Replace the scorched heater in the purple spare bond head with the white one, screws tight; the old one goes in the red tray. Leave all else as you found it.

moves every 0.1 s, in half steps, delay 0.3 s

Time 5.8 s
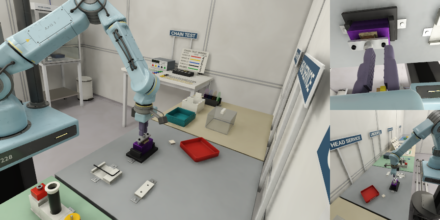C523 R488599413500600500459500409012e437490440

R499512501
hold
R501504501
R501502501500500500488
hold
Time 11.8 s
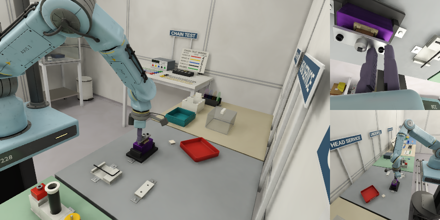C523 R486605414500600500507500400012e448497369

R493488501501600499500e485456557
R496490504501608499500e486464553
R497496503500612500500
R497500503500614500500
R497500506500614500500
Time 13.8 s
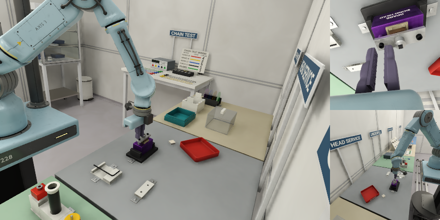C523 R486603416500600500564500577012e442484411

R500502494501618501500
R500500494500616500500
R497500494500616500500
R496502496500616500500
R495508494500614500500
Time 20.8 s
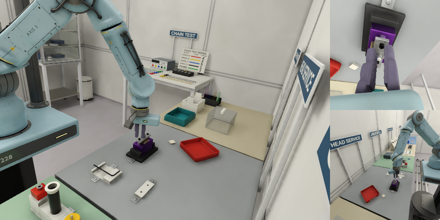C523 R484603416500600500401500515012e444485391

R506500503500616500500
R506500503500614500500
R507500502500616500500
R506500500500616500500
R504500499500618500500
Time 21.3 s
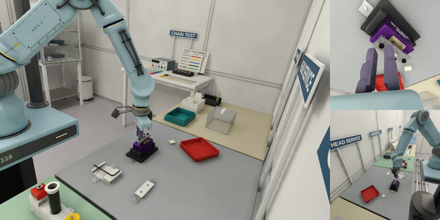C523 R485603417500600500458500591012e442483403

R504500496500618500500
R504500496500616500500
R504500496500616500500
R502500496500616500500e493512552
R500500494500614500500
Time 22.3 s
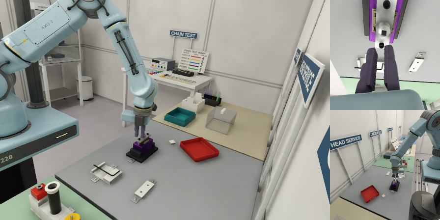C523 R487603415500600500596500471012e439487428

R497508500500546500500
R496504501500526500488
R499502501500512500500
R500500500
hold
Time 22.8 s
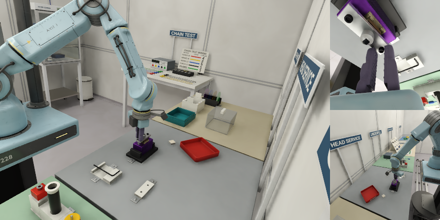C523 R486605414500600500555500417012e439492438

hold
hold
R501500499500484500500
R503500500500442500500
R503500500500404500500
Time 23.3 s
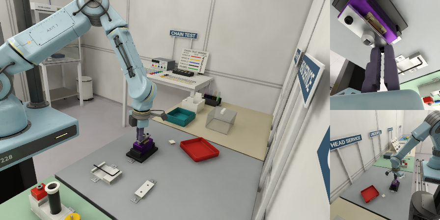C523 R486605415500600500552500415006e439492439

R503500503500386500500
R503500503500384500500
R501500504500384500500
R501500504500384500500
R500500503500384500500
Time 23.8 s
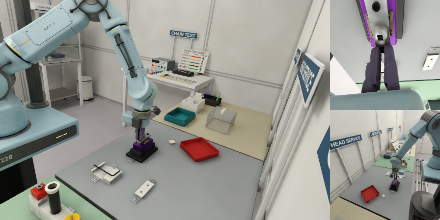C523 R486605415500600500592500460006e440489430

R500500503500384500500
R498500504499384499500
R497500503499386499500
R497500503500388500500
R497500503500386500500
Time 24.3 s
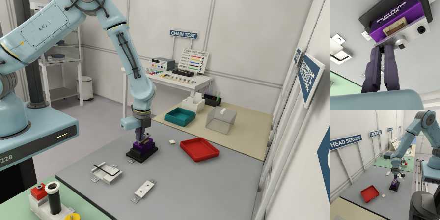C523 R486605416500600500571500571006e442486418

R496500501500386500500
R496500501500386500500
R496500498500386500500
R496500498500386500500
R496500498500384500500
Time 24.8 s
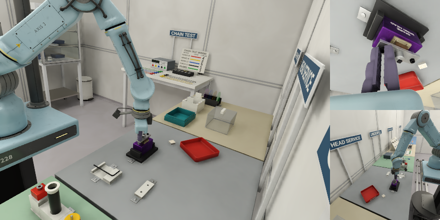C523 R485605416500600500471500596006e443485406

R497500497500386500500
R497500497500386500500
R499500496500386500500
R499500496499384501500
R499500496499384501500
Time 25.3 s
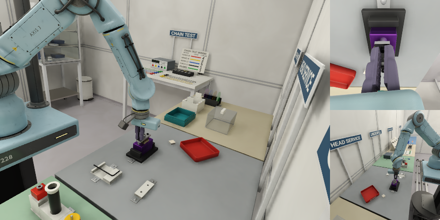C523 R485605416500600500402500520006e445486395

R502500496501386501500
R502500496501386501500
R502500496500388500500
R503500497499392501500
R503500497499390501500e509528454
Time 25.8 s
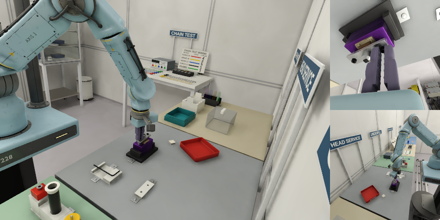C523 R485605415500600500436500423006e446489383

R501502499500394503500e512548427
R503500497501410501500e510550431
R501500499500432500500
R501500499500460500500
hold
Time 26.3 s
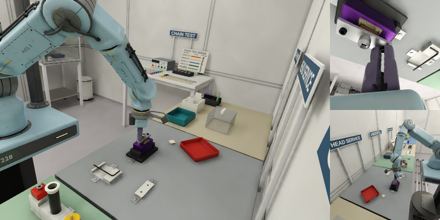C523 R486605415500600500531500405006e448496370

hold
hold
R501500499500502500510
R501500499500502500506
hold
hold
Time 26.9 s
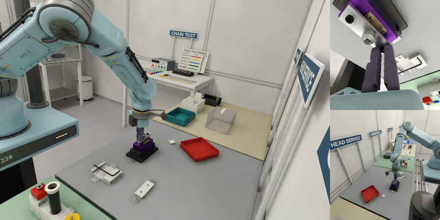C523 R486605415500600501554500416006e449500365

R499498499499514501500
R499494496500540500500e496492501
R497490497500570500500e491472522
R494488497500594500500e483444564
R494488503500606500500e480436588
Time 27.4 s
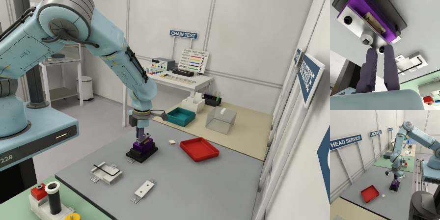C523 R486605414500600500550500413012e449500365

R494492503499610499500e484454577
R497498500499612499500e488472555
R496500501501616499500
R496498504501618499500
R497500506500616500500
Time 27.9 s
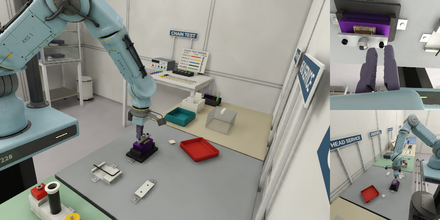C523 R485602414500600500468500405012e445488380

R498500507500616500500
R498500507500618500500
R498500507500618500500
R503500506500618500500
R504500504500616500500
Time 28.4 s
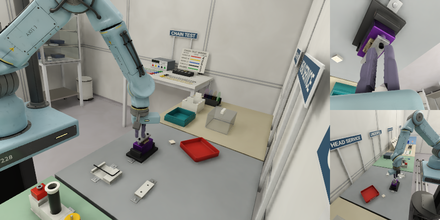C523 R484602415500600500401500485012e443484392

R504500504500616500500
R504500504500618500500
R506500503500618500500
R506500500500618500500e496502552
R506500500500614500500
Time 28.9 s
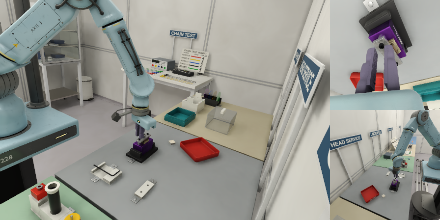C523 R485602417500600500441500581012e442483403

R507500499500616500500
R506502497500616500500
R504502496500618500500
R502500496500616500500
R502500493500616500500
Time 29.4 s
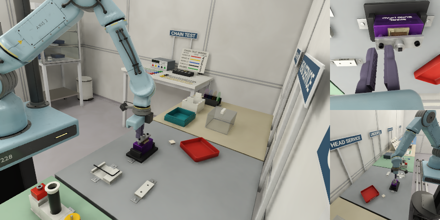C523 R486602417500600500545500589012e440483416

R502500493501618499500
R500502494501618499500
R497506494500618500500
R497510494500610500500
R497512497500590500500
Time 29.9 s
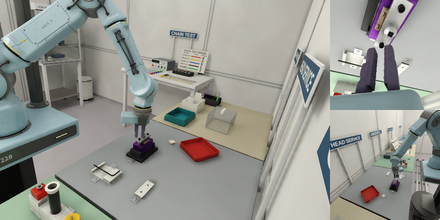C523 R487602415500600500600500501012e439486429

R497510497500568500500
R497508500500546500500e499510511
R497504500501526499488e500504503
R499502501501510499500
R499500501
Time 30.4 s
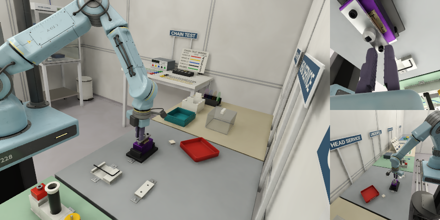C523 R486605414500600500562500422012e439493440

hold
hold
hold
R501500499499482501500
R503500500499440501500
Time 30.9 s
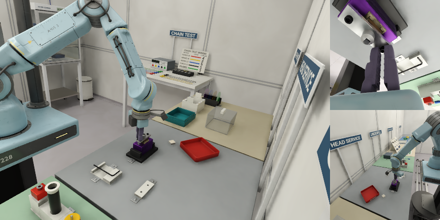C523 R486605415500600500552500415007e438493441

R503500500500404500500
R503500503500390500500
R503500503500390500500
R501500504500388500500
R501500504500390500500
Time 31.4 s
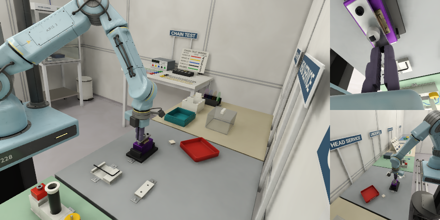C523 R486605415500600500575500433006e439491436

R500500503500390500500
R498500504500392500500
R498500504500392500500
R497500503500392500500
R497500503499390499500
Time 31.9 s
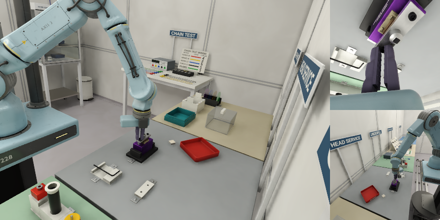C523 R486605416500600500592500540006e441486423

R497500503499390499500
R496500501500390500500
R496500501500392500500
R494500500500392500500
R496500498499392501500
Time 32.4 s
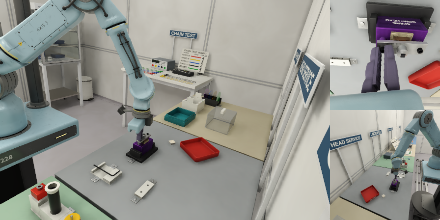C523 R486605416500600500513500599006e442485411

R496500498499390501500
R496500498500390500500
R497500497500392500500
R497500497500392500500
R499500496500392500500
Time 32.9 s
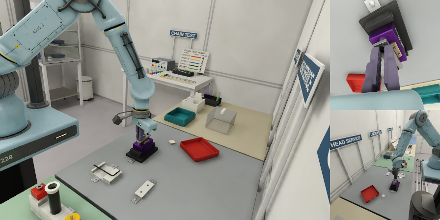C523 R485605416500600500429500570006e444485400

R499500496499390501500
R499500496499390501500
R502500496501390501500
R502500496501390501500
R502500496500392500500
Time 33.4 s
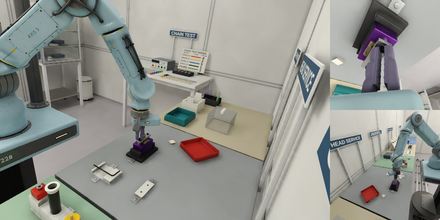C523 R485605415500600500406500465006e445487389

R503500497499392501500
R503500497499398501500
R504502499500412500500
R501500499500438500500
R501498499500470500500
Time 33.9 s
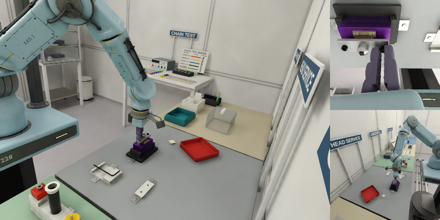C523 R485605415500600500471500404006e447491378

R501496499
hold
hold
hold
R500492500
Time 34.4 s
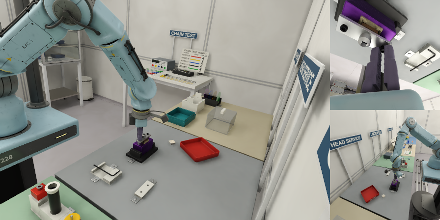C523 R486604415500600500528500404006e447493374

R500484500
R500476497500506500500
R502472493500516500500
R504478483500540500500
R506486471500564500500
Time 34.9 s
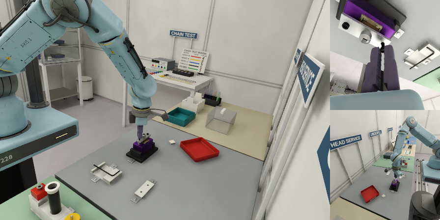C523 R486602414500600500527500404006e446492374

R509492459500586500500
R509494454500600500500
R509498451500606500500
R509500451500606500500
R511502452500604500500
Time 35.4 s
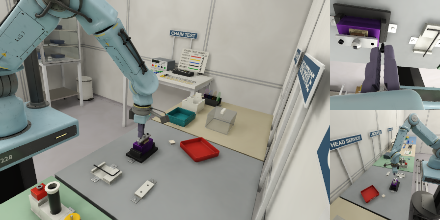C523 R487597407500600500473500404007e442487374

R511506452500606500500
R509510451499606499500
R509514451499606499500
R511516452500606500500
R511522452500606500500
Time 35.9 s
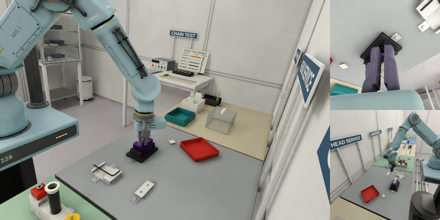C523 R490598395500600500408500461006e440485374

R509526451500606500500
R509530451499606499500
R509534451499606499500
R511534452500604500500
R510534455500600500500
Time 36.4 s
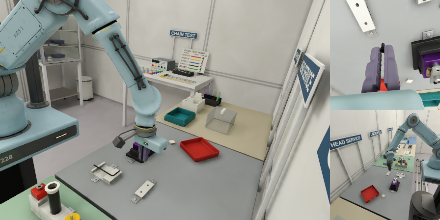C523 R493604381500600500423500564006e443487376

R509534459500592500500
R506530471500568500500
R504526480500540500500
R502518490499518499500
R500512497
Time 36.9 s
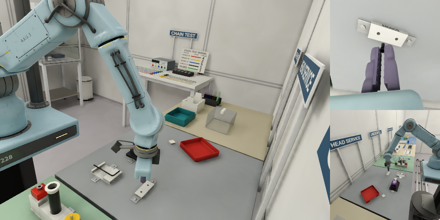C523 R495613369500600500504500600006e449494378

R499506501500500500500
hold
hold
hold
R499504499
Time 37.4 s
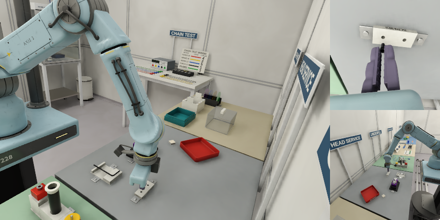C523 R496617367500600500517500599006e451498378

R497508500
R496512501
R497514503
R499516501
R500516500
R500514500
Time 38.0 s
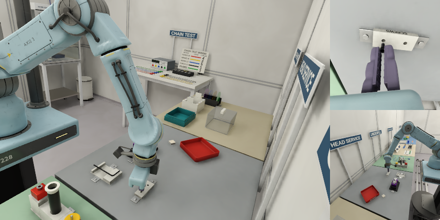C523 R495619367500600500517500599006e452499377

R500510500
hold
hold
R500502500500500500510
R500502500500500500506
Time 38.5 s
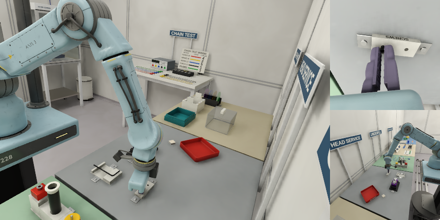C523 R495622367500600500517500599006e453501377

hold
hold
R500498500
R500492500
R500482506500506500500
R501474513500516500500
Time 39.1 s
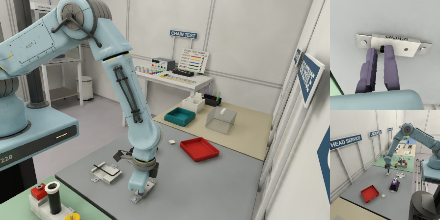C523 R495622367500600500517500599012e453501377

R500468527500538500508
R498462542500566500500e491470565
R498458554500588500500e491470582
R497458559500600500500e488472587
R499460561500604500500e485476590
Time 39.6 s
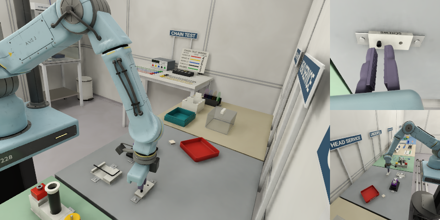C523 R495617370500600500531500595013e452497381

R499462564501606499500e482482593
R499468564501604499500e480488591
R497470562500604500500
R497474565501606501500
R499480564501606501500
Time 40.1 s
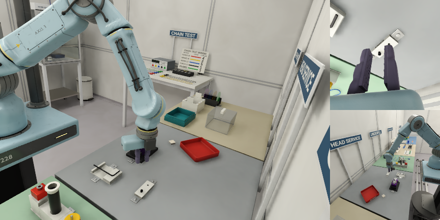C523 R494606386500600500594500533020e448490405

R499486561500606500500
R497490562500606500500
R497494562500606500500
R499496564501606499500
R497500562501602499500
